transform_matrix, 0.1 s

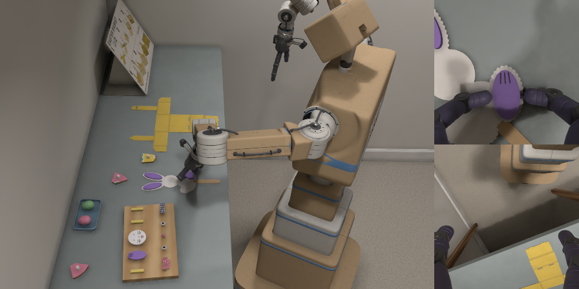R 288 -193 266, 0 0 -100, 0 100 0, 126, tips 0 -74 146, 0 74 147. L 451 261 4, 33 -9 -94, -27 -96 0, 35, tips 0 28 131, 0 -24 131. Base. Camera -147 1374 1327, 29 -67 -68, -90 -43 4
right matrix: -1.000 0.001 -0.002 0.288 0.001 1.000 0.000 -0.193 0.002 0.000 -1.000 0.266; gripper: 0.126; thumb: 0.000 -0.074 0.146; index: 0.000 0.074 0.147
left matrix: 0.904 -0.270 0.331 0.451 -0.253 -0.963 -0.093 0.261 0.344 0.001 -0.939 0.004; gripper: 0.035; thumb: 0.000 0.028 0.131; index: 0.000 -0.024 0.131
base: 0.000 0.000 0.000

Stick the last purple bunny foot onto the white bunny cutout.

left matrix: 0.904 -0.270 0.331 0.449 -0.253 -0.963 -0.094 0.258 0.344 0.001 -0.939 0.005; gripper: 0.036; thumb: 0.000 0.027 0.130; index: 0.000 -0.025 0.131
